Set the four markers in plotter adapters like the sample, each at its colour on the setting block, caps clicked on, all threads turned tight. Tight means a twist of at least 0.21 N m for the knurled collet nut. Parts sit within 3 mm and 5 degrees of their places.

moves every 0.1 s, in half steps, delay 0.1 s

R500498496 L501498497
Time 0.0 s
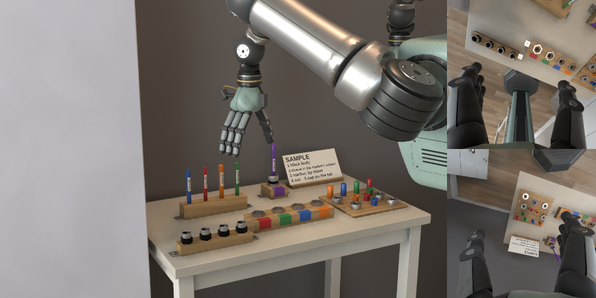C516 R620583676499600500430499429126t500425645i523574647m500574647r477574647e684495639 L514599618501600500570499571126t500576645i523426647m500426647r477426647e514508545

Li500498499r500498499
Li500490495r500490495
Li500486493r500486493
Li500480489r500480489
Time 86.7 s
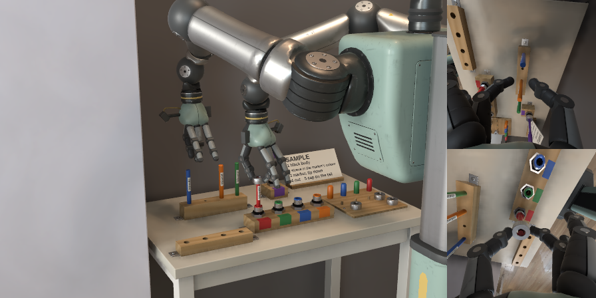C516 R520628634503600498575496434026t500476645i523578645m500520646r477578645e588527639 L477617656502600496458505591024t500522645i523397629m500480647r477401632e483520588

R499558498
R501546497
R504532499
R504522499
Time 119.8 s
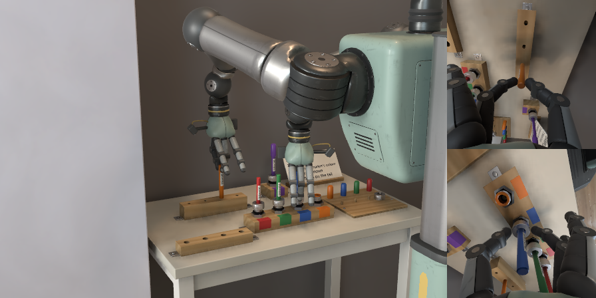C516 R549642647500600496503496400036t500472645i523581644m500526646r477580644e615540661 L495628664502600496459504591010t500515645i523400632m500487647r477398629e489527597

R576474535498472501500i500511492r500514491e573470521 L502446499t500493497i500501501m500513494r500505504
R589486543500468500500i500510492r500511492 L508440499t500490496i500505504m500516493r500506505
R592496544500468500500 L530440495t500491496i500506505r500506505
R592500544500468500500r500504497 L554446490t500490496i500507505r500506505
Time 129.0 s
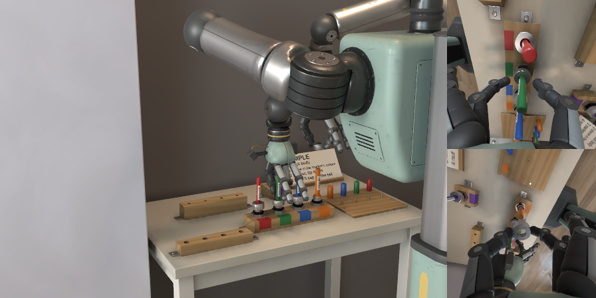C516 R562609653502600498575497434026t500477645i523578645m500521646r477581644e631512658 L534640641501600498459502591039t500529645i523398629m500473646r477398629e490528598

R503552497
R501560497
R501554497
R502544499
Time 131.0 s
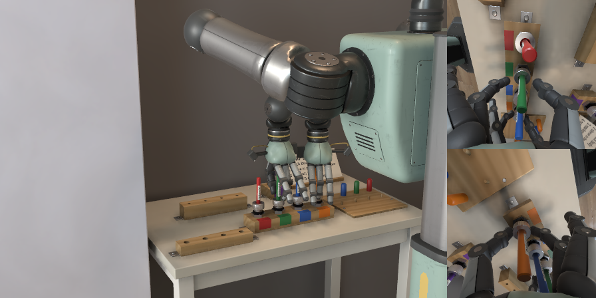C516 R562644653501600497502497400026t500478645i523578645m500521646r477581644e627539665 L534640641501600498459502591039t500529645i523398629m500473646r477398629e490528598

R501500497500500500500t500505499m500491498
R501500497500502500500t500501500m500499500
Rt500499500m500501500
R502500499501492502500
R502500499500454500500t500499500m500501500
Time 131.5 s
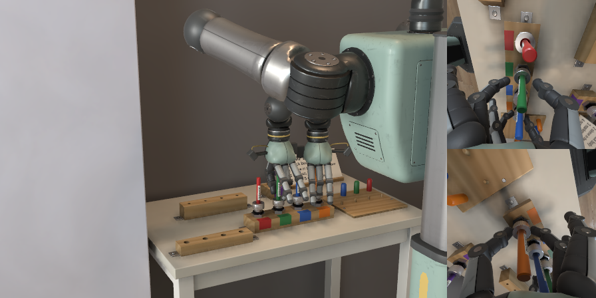C516 R562644653501600497502497400028t500476645i523578645m500522647r477581644e627539665 L534640641501600498459502591039t500529645i523398629m500473646r477398629e490528598

R501498497500422500500t500499500i500502499m500501500r500501499 L501500497
R501498497500440500500t500495500i500503499m500505500r500503499 L501510497
Rt500494500i500513493r500512493 L501520497
Ri500517490r500512492 L502522499
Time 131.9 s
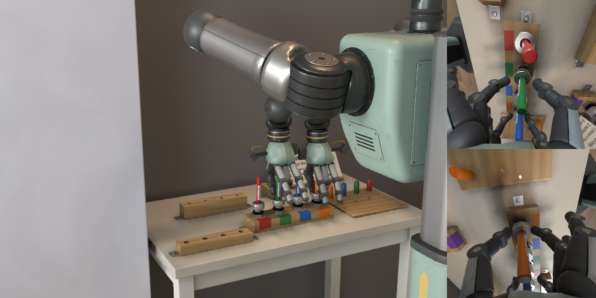C516 R562644653501600497541497409032t500474645i523579644m500524647r477583643e626537664 L534641641501600498459502591039t500529645i523398629m500473646r477398629e490529598

R503498503t500498500i500516490m500501500 L504518505
R513500527i500512491r500511491 L513510529500498500500
R521500548i500508494r500512490 L521502548
R509500535r500511491 L509498535e527500520
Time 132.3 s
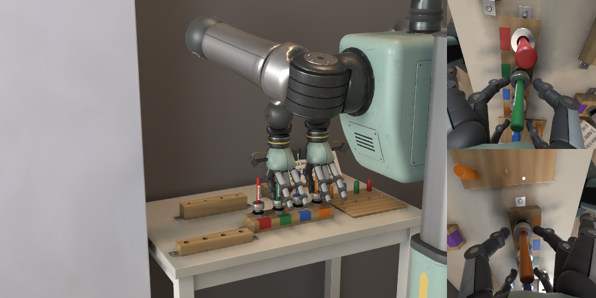C516 R563644656502600497542497409040t500470645i523597633m500528647r477592638e627537664 L535645643501600498458502591039t500529645i523398629m500472646r477398629e492532601

R492500507 L490498508
R479500480 L480498482
R472498468 L474498467
R460496475501500502500 L460500475
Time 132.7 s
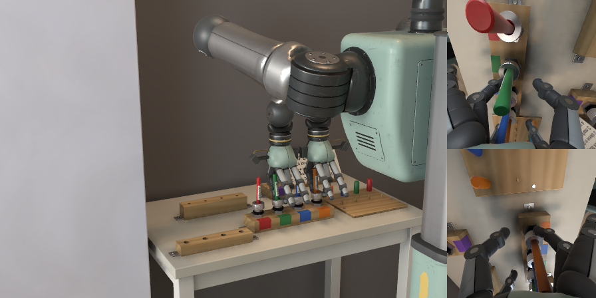C516 R563645659502600497541497409042t500470645i523602630m500530647r477601630e625537664 L535645646501600498458503591041t500529645i523398629m500470647r477398629e492531601

R454498492i500500499m500495499 L452500493m500504500
R461498498m500492499e465500488 L461500498m500507499
R479498489i500501499m500489498e477494490 L479500489m500510499
R508498454i500504496e497500499 L508498454m500509499
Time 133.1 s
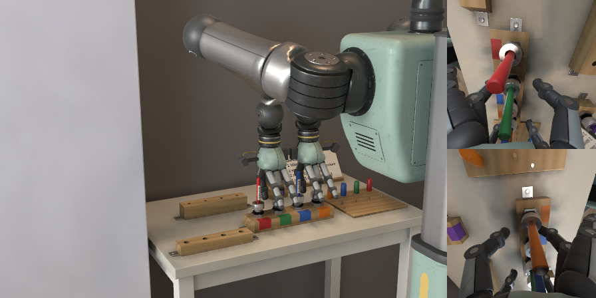C516 R555645656502600497542497409044t500470645i523600631m500532647r477602630e620538662 L528645644501600498458503591043t500529645i523398629m500468647r477398629e489531598

R532498428i500504496m500499500e516502507 L532496428m500502500
R533496453m500502501 L532494451m500499500
R524498491i500502498 L524498491m500497500
R521500520500500500500 L521500522
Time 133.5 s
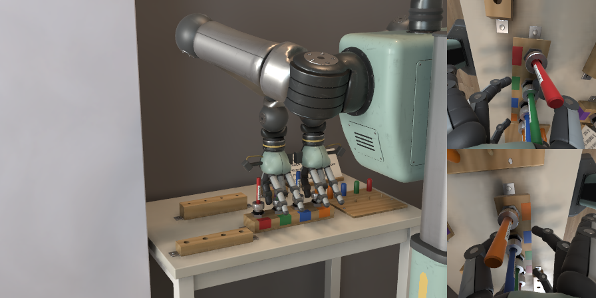C516 R559645646501600498542498409038t500470645i523600632m500526646r477602630e621537663 L531645634501600498458502591037t500529645i523398629m500474647r477398629e485530595

R528502532m500501500 L528500532
R541500523 L542500520
R549500505t500502499 L550498502
R543500496t500504499 L545498495
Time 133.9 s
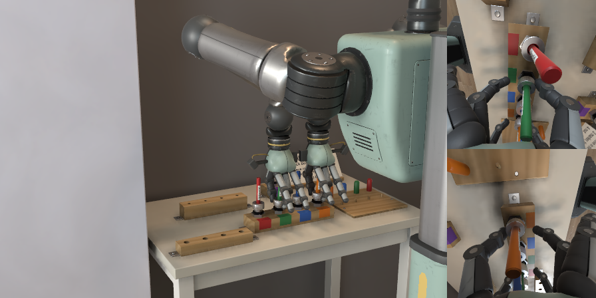C516 R563645651501600498542498409042t500467646i523599632m500527647r477602630e627536664 L535645638501600498457502590043t500533645i523398629m500472647r477398629e490531599

R529498502t500506499 L527498503t500494499
R495498536t500506499 L495500536t500494499
R468502566t500502500 L468502566t500498500e521504515
R465502548 L465502548
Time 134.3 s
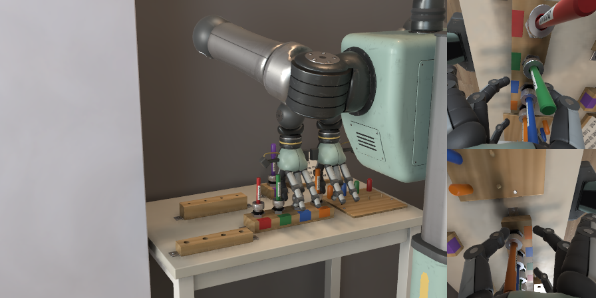C516 R569644654501600498542498409039t500471645i523599632m500528647r477602630e631536665 L541644642501600498458502591039t500529645i523398629m500472647r477398629e494532602

R475500512t500499500 L475498512t500501500
R481496479 L479496480
R474496467 L474498467m500501500
R460498475 L462500474m500502500
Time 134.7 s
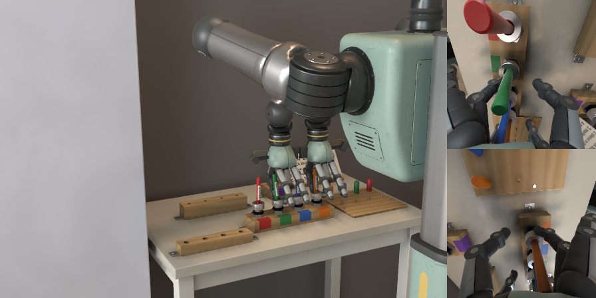C516 R564645660502600498542497409040t500471645i523599632m500529647r477602630e627537664 L536645647502600498458503591040t500529645i523398629m500471647r477398629e493531602

R451498491m500496499 L454500492
R460498496m500492498 L461502498m500507499
R480500488m500489498 L479500489m500510498
R510500455e497498499 L508498454m500508498
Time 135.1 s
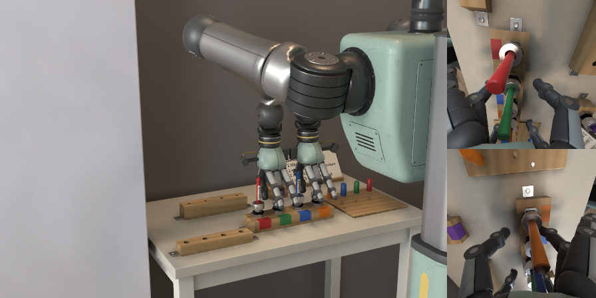C516 R555645656502600498542497409042t500471645i523599632m500531647r477602630e620538662 L528645644501600498458503591044t500529645i523398629m500468647r477398629e489531598

R533496429m500499500e512494504 L532496428m500502500
R532494451m500502501 L532494451m500499500
R525496488 L526496490m500498501
R521500522 L521500522
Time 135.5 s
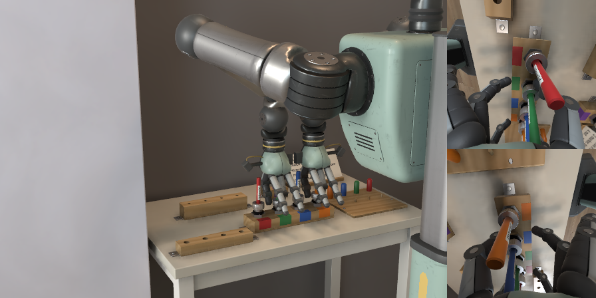C516 R559645646501600498542498409038t500471645i523599632m500526646r477602630e621537663 L531645634501600498458502591037t500529645i523398629m500474646r477398629e485530595

R528502532 L528502532
R541502523 L542500520m500499500
R549500505 L550498502t500498500e528502523
R543498496t500504500 L545498495t500496500e524498518
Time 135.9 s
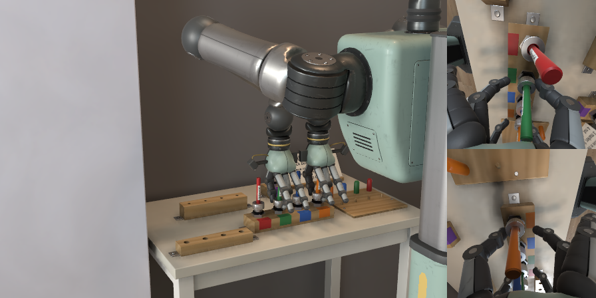C516 R563645651501600498542498409042t500467645i523599632m500527647r477602630e627537664 L535645638501600498457502590042t500533645i523398629m500473647r477398629e490531599

R527498503t500506499 L527498503t500493500e518502514
R495500536t500506499 L493500537
R468502566t500502500 L468502566t500498500
R466502550 L465502548
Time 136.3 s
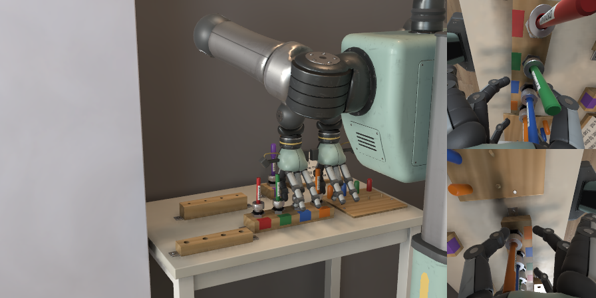C516 R569645654501600498542498409039t500471645i523599632m500527647r477602630e631536665 L541645642501600498458502591039t500529645i523398629m500472647r477398629e495531602

R476500509t500499500 L476500509t500501500
R481496479 L479496480
R474496467 L474496467
R460498475 L461500477m500502500
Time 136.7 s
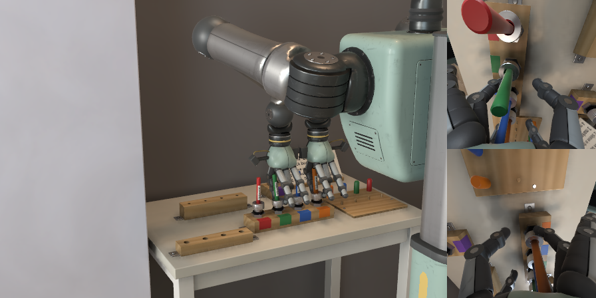C516 R564645660502600498542497409040t500471645i523599632m500529647r477602630e627537664 L536645647502600498458503591040t500529645i523398629m500471647r477398629e493532602

R451498491m500496499 L454502492
R460498496m500492498 L460500496m500508499
R476498494m500490498 L476498494m500510499
Rm500493499 L493498494m500507499
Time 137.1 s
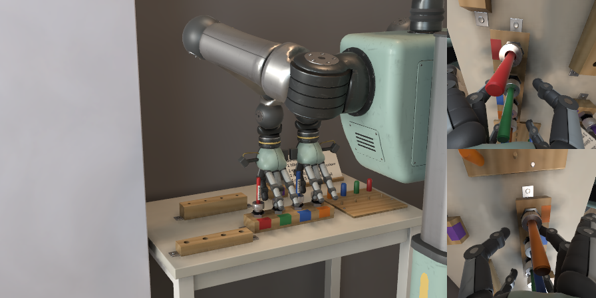C516 R555645656502600498542497409043t500471645i523599632m500531647r477602630e620538662 L527645644501600498458502591042t500529645i523398629m500469647r477398629e488531597

R502498495m500499500 Lm500501500
Rm500501500 Lm500499500
Rm500502501 L501498497m500498500
hold
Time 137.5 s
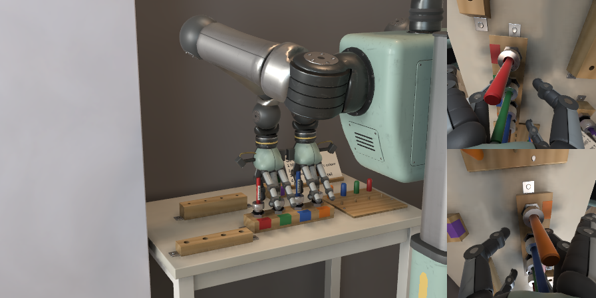C516 R554645655501600498542498409038t500471645i523599632m500526646r477602630e619539662 L526645643501600498458502591037t500529645i523398629m500474647r477398629e487531597

hold
R502498499
R504498494 L504498494
R516498464e504494500 L518498463e496494495
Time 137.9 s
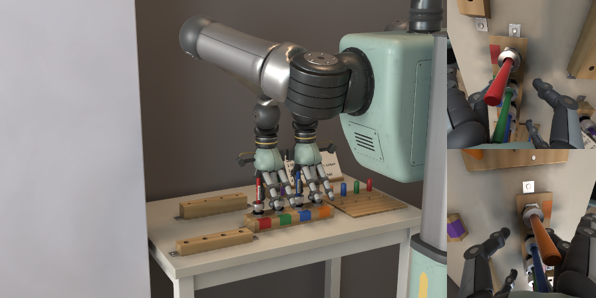C516 R554645655501600498542497409039t500471645i523599632m500527647r477602630e619539662 L526645643501600498458502591038t500529645i523398629m500473647r477398629e487531597

R532498432 L532498432
R532496449 L529496448
R525498488 L525498486
R522500519 L522500519
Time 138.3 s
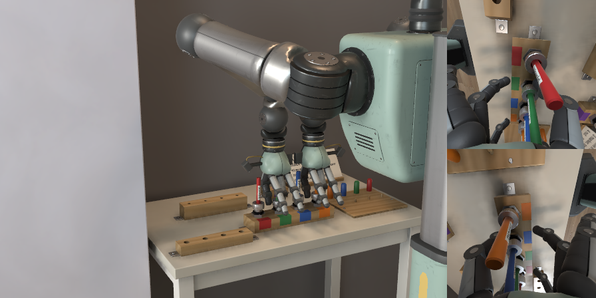C516 R559645646501600498542498409039t500471645i523599632m500527647r477602630e621538663 L531645634501600498458502591039t500529645i523398629m500473647r477398629e486530595

R528502532 L528500532
R539502523 L541500523
R550500506 L551498504
R543498496t500504500 L545498495t500496499
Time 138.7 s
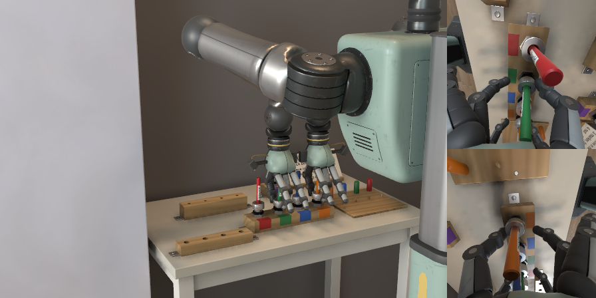C516 R563645651501600498542498409043t500467645i523599632m500527647r477602630e627537664 L535645638501600498457502590042t500533646i523398629m500473647r477398629e490531599

R530496499t500506500 L530498499t500494498
R498498533t500506499 L498500533t500494498
R468502566t500503500 L468502566t500498500e521504515
R465502552t500500499 L464502551
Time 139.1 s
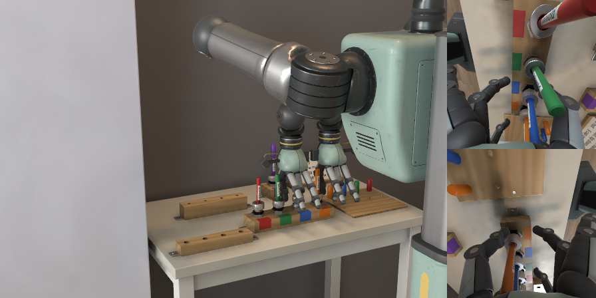C516 R569645653501600498542498409039t500471645i523599632m500527647r477602630e632537666 L541645641501600498458502591039t500529644i523398629m500473647r477398629e494532602

R473500515t500499500 L474498516t500501501
R480496482 L480496482
R476496466 L476498466
R462498474m500499499 L462500474
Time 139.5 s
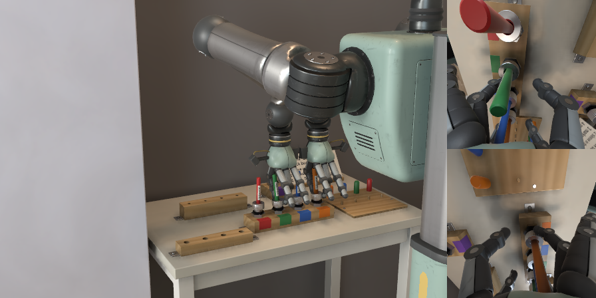C516 R564645660502600498542497409040t500471645i523599632m500529647r477602630e627538664 L536645647502600498458503591040t500529645i523398629m500471647r477398629e494531602

R451498491m500496499e458502486 L452500493
R460498496m500493498e465500488 L461500498m500507499
R477498490m500489498e480502493 L477500492m500510499
R507500458e497502499 L507498457m500509499
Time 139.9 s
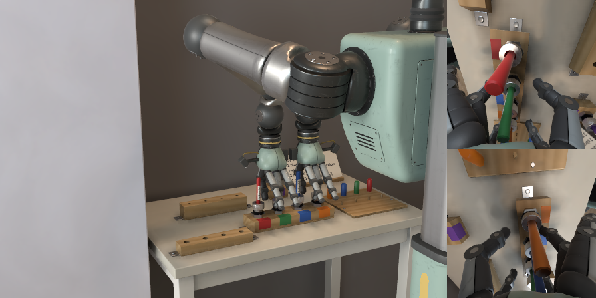C516 R555645656502600498542497409043t500471645i523599632m500531647r477602630e620538662 L528645644501600498458503591044t500530645i523398629m500468647r477398629e489531598

R531498430m500499500 L530496428m500502500
R533494446m500502501 L533494446m500499500
R525496486 L525498486
R522500519 L522502519m500498500
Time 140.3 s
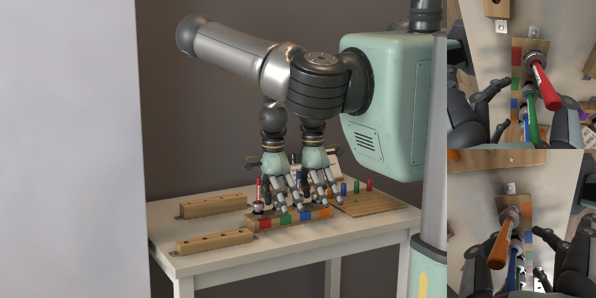C516 R559645646501600498542498409038t500471645i523599632m500526646r477602630e621538663 L531645634501600498458502591037t500530645i523398629m500474647r477398629e485530595

R528502532 L528502532
R541502523 L541500523
R549500505 L549498505t500498499
R543498496t500504499 L545496495t500496499
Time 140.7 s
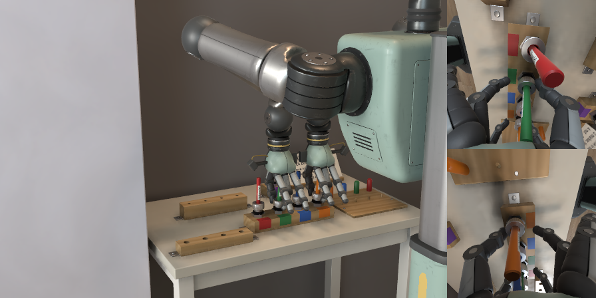C516 R563645651501600498542498409043t500467645i523599632m500527647r477602630e627537664 L535645638501600498457502590042t500533646i523398629m500473647r477398629e490531599

R528498500t500506499 L530498499t500494499
R498498533t500506499i500504496 L497500531t500494499e521502515
R470500565t500502500 L470500565t500498500e520498514
R465502552i500503498 L465500554e509504507
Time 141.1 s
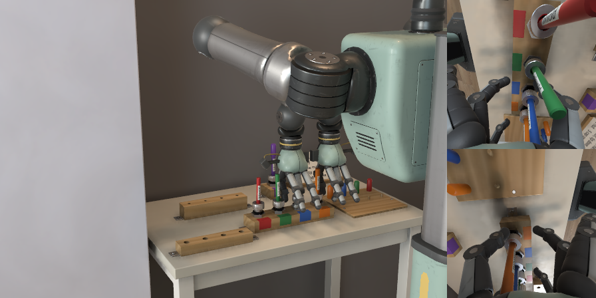C516 R569645653501600498542498409039t500471645i523599632m500528647r477602630e632537666 L541645641501600498458502591039t500529645i523398629m500472647r477398629e494532602

R473502515 L473500515t500501500e495506498
R478498483i500503497 L478498483e482498488
R477496468 L477498468
R462498474m500498500 L462500474
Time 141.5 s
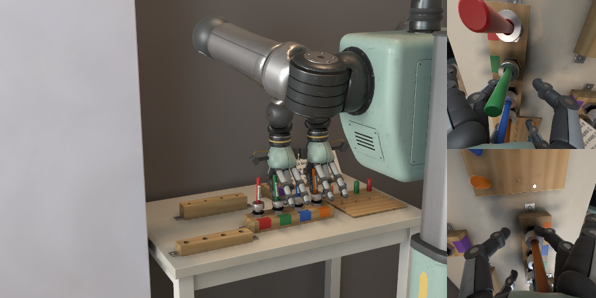C516 R564646660502600498542497409041t500471645i523601630m500530647r477602630e627538664 L536645647502600498458503591040t500529645i523398629m500471647r477398629e494531602

R453498490m500495499 L452500493
R460498496m500492498 L458500497m500507499
R477500490m500489498 L477500490m500510498
R505500457m500492498 L507498458m500509498
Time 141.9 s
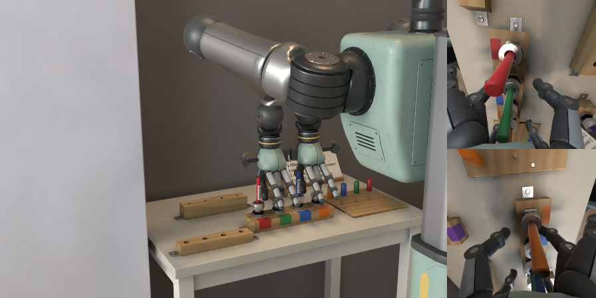C516 R555645656502600498542497409043t500471645i523603629m500532647r477602630e620539662 L527645644501600498458503591044t500529645i523398629m500468647r477398629e489531598

R530496428m500498500e510496503 L530496428m500502500
R535494448m500502501 L533494446m500499501
R527498487 L525496486
R522500519 L522500519m500498500
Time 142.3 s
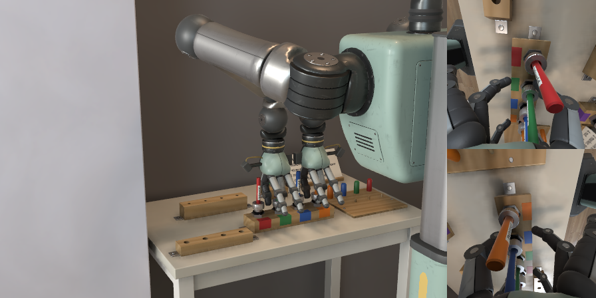C516 R559645646501600498542498409037t500471645i523603629m500526646r477602630e621538663 L531645634501600498458502591037t500529645i523398629m500474646r477398629e485530595

R526502533 L528502532m500499500
R540502525 L541500523
R550500506 L549498505e531500524
R545498495 L545498495t500496500
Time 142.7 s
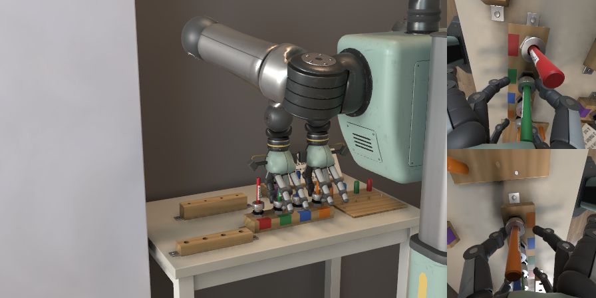C516 R563645651501600498542498409042t500468645i523603629m500527647r477602630e627538664 L535646638501600498457502590042t500533645i523398629m500473647r477398629e490531599

R530498499t500505499 L530498499t500494499
R496498534t500505499 L498500533t500494499
R468500566t500502500 L470500565t500498500
R466502550 L464502551
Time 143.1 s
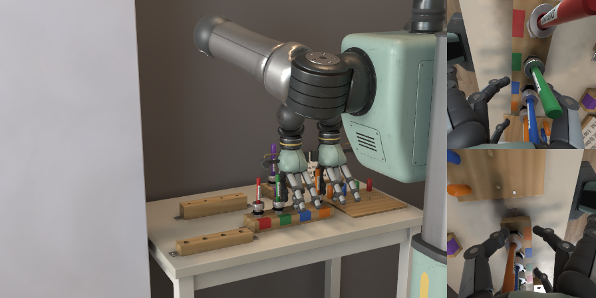C516 R569645654501600498542498409039t500470645i523603629m500527647r477602630e632537666 L541645641501600498458502591039t500529645i523398629m500473647r477398629e495531602

R475500512 L473500515t500501500
R480498482t500499500 L480496482
R476496466 L476496466
R462498474 L462500474
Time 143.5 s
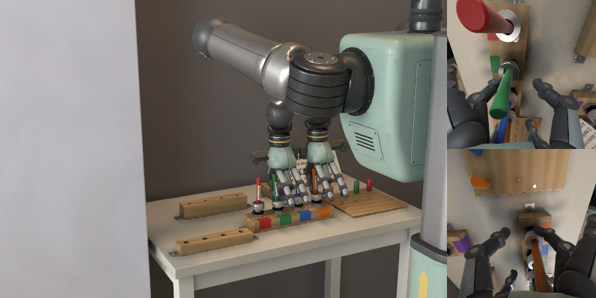C516 R564646660502600498542497409040t500471645i523603629m500529647r477602630e627538664 L536645647502600498458503591040t500529645i523398629m500471647r477398629e494532602

R451498491m500496499 L454500492
R458498497m500492499e465500488 L459500499m500507499
R476500494m500489498e477498492 L474500495m500510498
R493500492m500492499 Lm500509498
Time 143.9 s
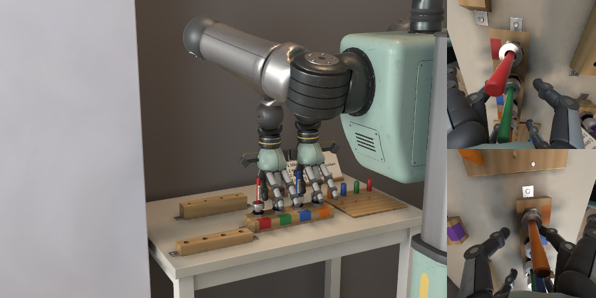C516 R555645656502600498542497409043t500470645i523603629m500531647r477602630e620539662 L527645644501600498458503591044t500529645i523398629m500468647r477398629e489531598

Rm500499500 Lm500502500
Rm500502500 L503496497m500499500
Lm500497501
Rm500502500
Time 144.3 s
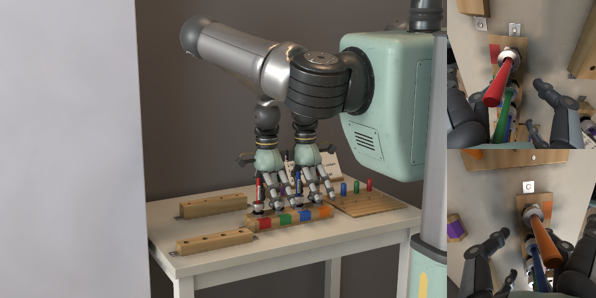C516 R554646655501600498542498409038t500470645i523603629m500526646r477602630e618539662 L526645643501600498458502591037t500529645i523398629m500474646r477398629e488531597

hold
hold
R519498460 L518498459
R535496429 L534498427e489494487
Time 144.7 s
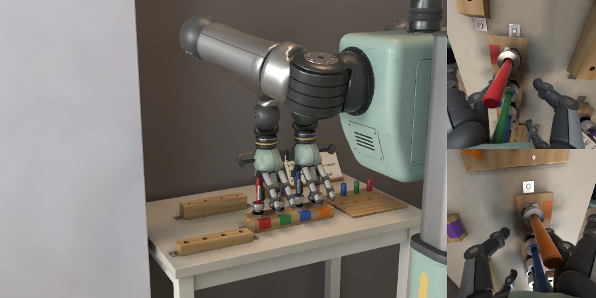C516 R554646655501600498542498409039t500470645i523603629m500527646r477602630e619539662 L526646643501600498458502591039t500529645i523398629m500472647r477398629e488531597

R532496451 L532496451
R524498491 L524496491
R523500521 L523500521
R528502532 L528500532
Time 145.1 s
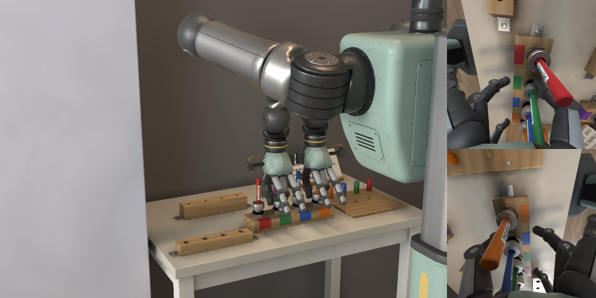C516 R560645646501600498542498409040t500470645i523603629m500527646r477602630e622538663 L532645634501600498458502591039t500530645i523398629m500472647r477398629e487530596

R541502523t500501500 L542500520
R551498504 L551498504t500497500
R543498494t500505499 L545496495
R525498497 L525498497t500493499
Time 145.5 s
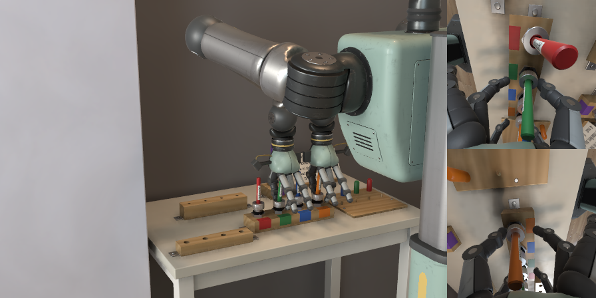C516 R566645651501600498542498409044t500466646i523603629m500527646r477602630e629538665 L538646639501600498457502590044t500534645i523398629m500472647r477398629e492531600

R479498508t500506499 L481500507t500494499
R446500517500494500500t500502500 L446500517500496500500t500498500
R455502511499464498500e456492487 L453500512500466500500
R481500501499432498500e470478488 L481500501500432500500
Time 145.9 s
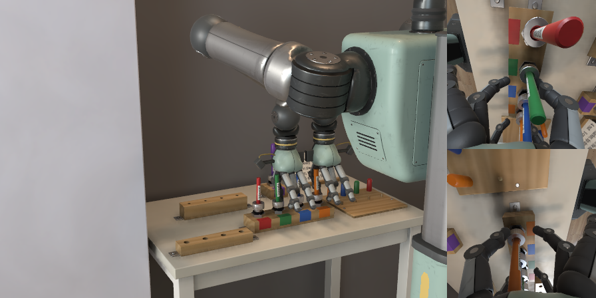C516 R565645653501600498543498410038t500471645i523603629m500527646r477602630e628538665 L537645640501600498457502590039t500529645i523398629m500472647r477398629e491531600

R501496497500420500500t500499500e484476491 L501498497500420500500t500501500
R506496498501422502500 L506496498500422500500
R504498499501452502500 L504498500500452500500
hold
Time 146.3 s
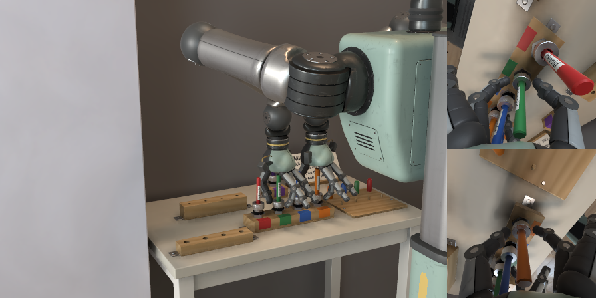C516 R562645653502600499584497446039t500471645i523603629m500527646r477602630e622534662 L534645641502600498416503554039t500529645i523398629m500472647r477398629e487535598

hold
hold
hold
hold
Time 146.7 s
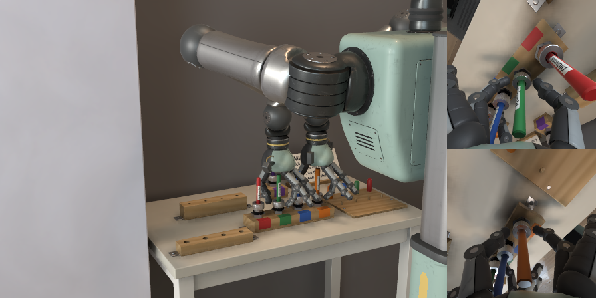C516 R562646653502600499588498452039t500471645i523603629m500527646r477602630e622533662 L534645641502600498412503548039t500530645i523398629m500472647r477398629e487536598

hold
R504498499t500503500m500497500 Lt500496500i500499500m500504500
R506498500t500505500m500496500 L499498496t500495500m500505500
Rm500496500 Lt500495500m500505500
Rt500505500m500496500 Lt500495500m500505500
Rt500502500m500496500 Lt500495500m500505500
